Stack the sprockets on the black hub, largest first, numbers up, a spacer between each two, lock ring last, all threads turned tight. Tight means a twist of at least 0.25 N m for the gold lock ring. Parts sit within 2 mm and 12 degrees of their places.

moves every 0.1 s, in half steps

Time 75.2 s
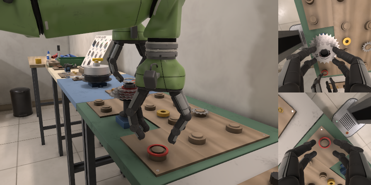C513 R510542349500600500404500528046t518470646i518531647m482531647r482469647e442482313 L494522397500600500595500530042t519528647i518470647m482470647r482530647e419479406

hold
L498500500500498500500
hold
hold
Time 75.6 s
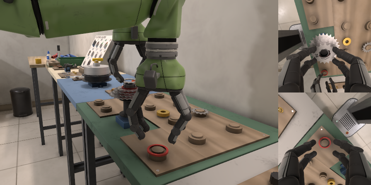C513 R510542349500600500404500528046t518470646i518531647m482531647r482469647e442482313 L494522397500600500595500531042t519528647i518470647m482470647r482530647e420479406

hold
hold
L496502499500502500500
L494506499
L494508499
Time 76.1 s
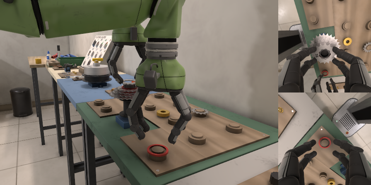C513 R510542349500600500404500528046t518470646i518531647m482531647r482469647e442482313 L493523397500600500595500530042t519528647i518470647m482470647r482530647e419480406

L496508499
L498506500
L498506500
L498506500
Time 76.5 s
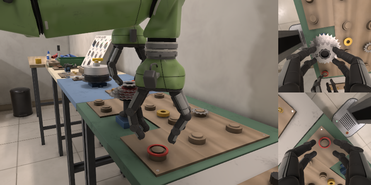C513 R510542349500600500404500528046t518470646i518531647m482531647r482469647e442482313 L493524397500600500595500530042t519528647i518470647m482470647r482530647e419480406

hold
hold
L498502500
L498500500
hold
